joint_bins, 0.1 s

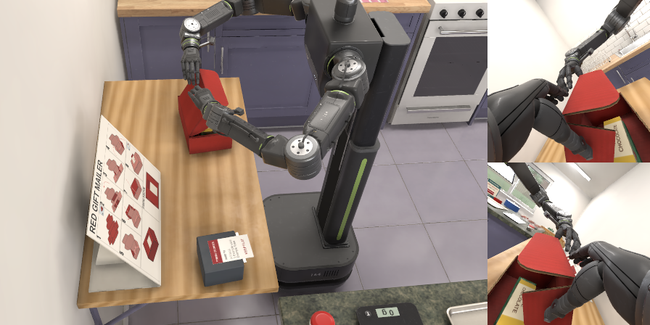R joints 67 47 -75 91 141 -50 -69, 507 -64 174, -7 56 -83, 11 83 55, 81, tips 13 -10 103, 18 89 104, 3 89 106, -10 90 102, -23 86 87. L joints 69 56 -82 108 132 -25 -54, 490 63 174, 8 -56 -83, -33 77 -55, 81, tips 13 10 103, 18 -89 104, 3 -90 105, -11 -90 102, -24 -88 86. Torso joints 820. Base. Camera 565 1305 1200, -12 -68 -72, -99 12 5

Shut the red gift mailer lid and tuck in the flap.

124 128 130 129 128 124 117 226 127 128 128 128 128 128 128 128 128 128 128 128 128 128 128 121 127 133 127 130 122 115 228 128 128 128 128 128 128 128 128 128 128 128 128 128 128 128 128 128 128 128
